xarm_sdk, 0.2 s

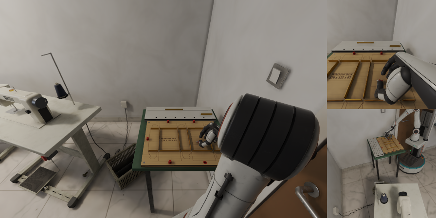R 445 -293 842, 32 45 -84, 77 -64 -5, 11, tips 24 44 155, 25 90 156, 9 62 106, -14 57 94, -30 55 84. Base. Head -23 36. Camera 21 121 1473, 75 -32 -59, -39 -92 0
arm.set_servo_cartesian([445.2, -292.7, 841.7, -176.6, -33.0, 48.5])
arm.set_gripper_position(67)
arm.move_thumb(24.4, 43.7, 154.9)
arm.move_index(24.9, 89.8, 156.4)
arm.move_middle(9.0, 61.6, 105.7)
arm.move_ring(-14.3, 57.0, 93.9)
arm.move_little(-30.1, 55.2, 84.5)
base.move(0.0, 0.0, 0.0)
head.move(-22.9, 35.9)

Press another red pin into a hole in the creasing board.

arm.set_servo_cartesian([444.5, -292.7, 836.2, -176.7, -33.0, 48.5])
arm.move_thumb(24.4, 43.2, 154.9)
arm.move_index(24.7, 89.4, 156.4)
arm.move_middle(8.4, 62.2, 105.4)
arm.move_ring(-14.2, 57.1, 94.1)
arm.move_little(-29.7, 55.1, 84.6)
base.move(-0.1, 0.0, 0.0)
